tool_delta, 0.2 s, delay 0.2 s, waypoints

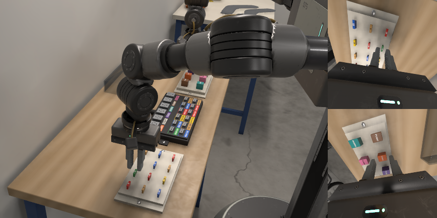R 140 573 1224, 0 100 0, -96 0 28, 38. L -34 588 658, 0 100 0, -96 0 27, 16. Camera 639, 4 53 85, 100 -7 0

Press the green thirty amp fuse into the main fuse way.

R500500500499500499500 L500500518
